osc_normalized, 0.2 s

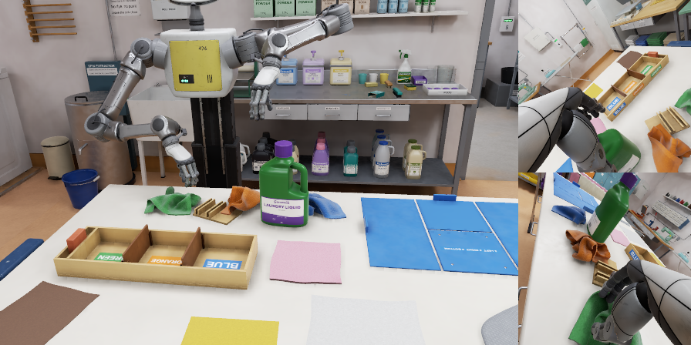R 491 37 76, 3 4 -100, 66 75 5, 42, tips 14 22 134, 25 80 135, 6 79 135, -11 80 131. L 542 337 364, 0 0 -100, -97 26 0, 104, tips 9 10 133, 25 -112 135, 7 -113 135, -11 -113 131. Base. Camera 1939 531 746, -91 -14 -40, -13 99 -4

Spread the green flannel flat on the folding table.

[0.001, -0.001, -0.061, 0.000, 0.000, 0.000, 0.19, 0.000, 0.000, 0.000, 0.000, 0.000, 0.000, 0.000, 0.000, 0.000, 0.000, 0.000, 0.000, 0.000, 0.000, 0.000, 0.000, 0.000, 0.000, -1.00, 0.000, 0.000, 0.000, 0.000, 0.000, 0.000, 0.000, 0.000, 0.000, 0.000, 0.000, 0.000, 0.000, 0.000, 0.000]
